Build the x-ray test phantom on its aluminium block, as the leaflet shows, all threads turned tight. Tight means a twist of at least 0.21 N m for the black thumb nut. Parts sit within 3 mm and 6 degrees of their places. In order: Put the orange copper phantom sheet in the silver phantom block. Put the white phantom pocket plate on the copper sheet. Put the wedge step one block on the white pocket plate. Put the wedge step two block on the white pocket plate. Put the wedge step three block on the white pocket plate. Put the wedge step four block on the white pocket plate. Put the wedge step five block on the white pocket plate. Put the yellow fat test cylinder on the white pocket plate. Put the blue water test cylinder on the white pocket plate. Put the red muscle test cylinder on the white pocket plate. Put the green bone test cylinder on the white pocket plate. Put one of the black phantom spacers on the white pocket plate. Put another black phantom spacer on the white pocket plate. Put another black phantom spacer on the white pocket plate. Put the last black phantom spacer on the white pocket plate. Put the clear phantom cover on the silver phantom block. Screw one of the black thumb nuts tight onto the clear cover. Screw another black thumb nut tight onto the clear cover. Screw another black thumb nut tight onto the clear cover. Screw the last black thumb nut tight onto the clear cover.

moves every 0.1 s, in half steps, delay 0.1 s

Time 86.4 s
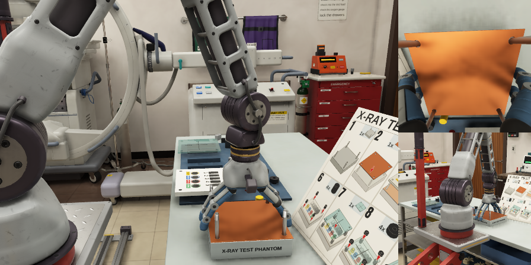C515 R521591404501600500400501497126t518413638i518590636m482590636r482413638e479445387

Rt500497497i500503499m500502499r500498498
Rt500497497i500503499m500502499r500497498
Rt500498498i500501499m500502499r500497499
Rt500498499
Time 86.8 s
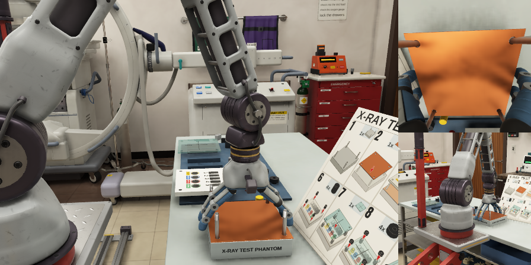C515 R521591404501600500400501497126t518410635i518593634m482593635r482409635e479445387

Rt500497498m500501499r500498499
R500494500t500497498i500501499r500497498
R500466500i500502499m500501499
R500432500t500498499
R499410504r500498499
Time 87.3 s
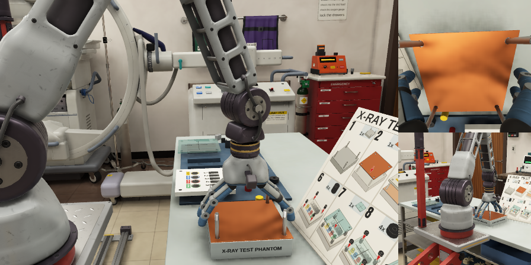C515 R521589404501600500400501497126t518407633i518593634m482594634r482407634e477443387

R495412514t500500501i500498501m500498501r500501501
R483434547t500500501r500503501
R471460583t500505503i500491505m500491505r500510506
R459486616t500501501i500499501m500499501r500501501
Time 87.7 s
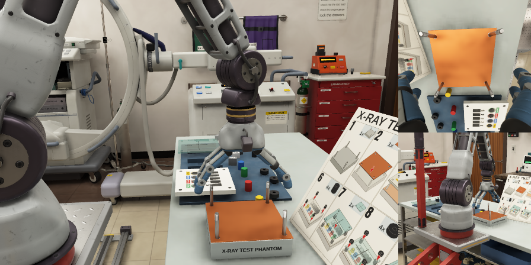C515 R519571411501600500400501497126t518406633i518592634m482592635r482409635e464436383

R451502633500500503500t500501501m500501499r500498499
R448516641i500503498
R450522638
R452526629
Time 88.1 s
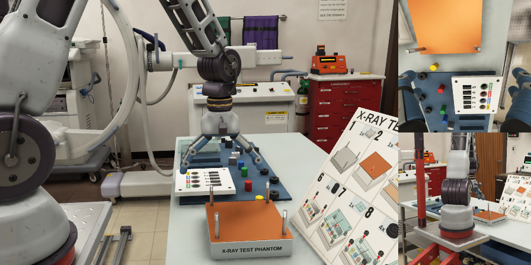C515 R509572437501600500400501497126t518408635i518591635m482591635r482409635e461438395

R458526618m500501500
R468526591502500501500
R479524562
R489516532
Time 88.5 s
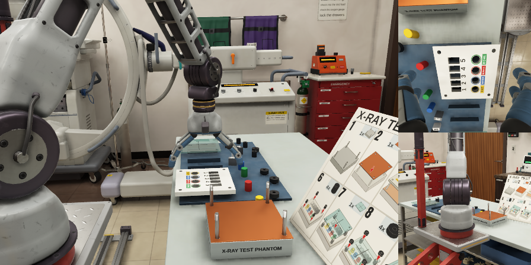C515 R501577459500600499400500497126t518408635i518592635m482592635r482408635e460443409

R496508512
hold
hold
hold
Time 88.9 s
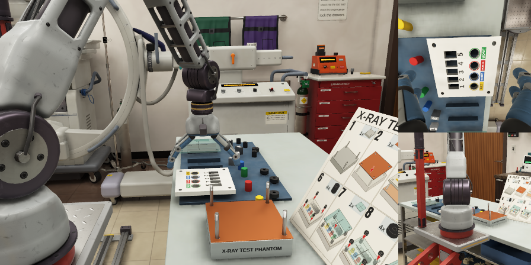C515 R500579462500600500400500497126t518408635i518592635m482592635r482408635e461445412

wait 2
R500520500
R497540500
R497552500
R498548499
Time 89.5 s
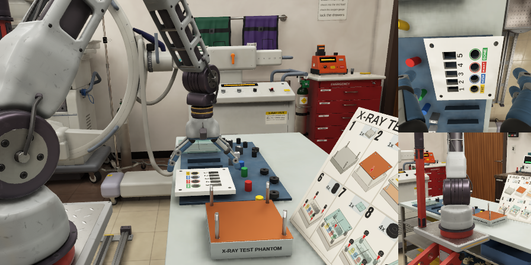C515 R500583462500600500400500497126t518408635i518592635m482592635r482408635e462447414

R500542500
R500532500
R500522500
R500516500t500503502i500499502m500499501r500502502
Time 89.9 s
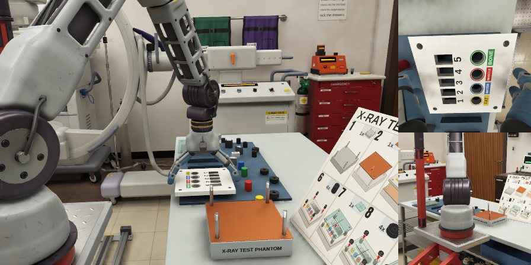C515 R500591462500600500400500497126t518408635i518592635m482592635r482408635e466451419

R500510500t500506504i500495504m500495503r500505504
R500506500t500509506i500491506m500492505r500508506
Rt500499500i500489507m500490507r500501500
R500502500499500502500t500503502i500491505m500493504r500509505
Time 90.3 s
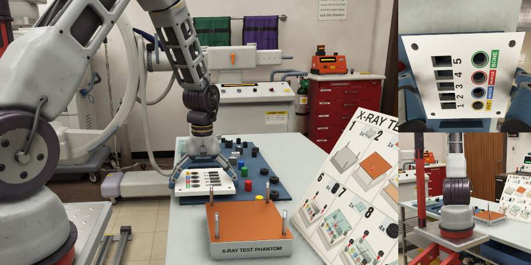C515 R500594462500600500400500497126t518412638i518590637m482590636r482410637e467453420

Rt500514506i500477509m500479509r500524510
Rt500526510i500463511m500465511r500541513
Rt500527510i500460511m500462511r500544513
hold
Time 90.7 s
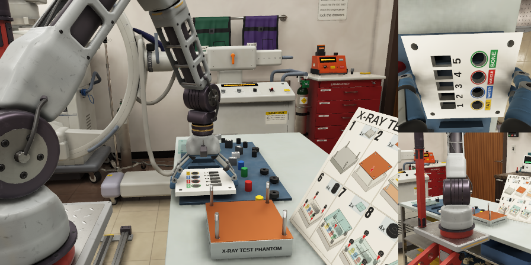C515 R500593462500600500400500497126t518413638i518586638m482586638r482412637e467453420

hold
R500500500
R500496500r500542512
R500494500
R500492500
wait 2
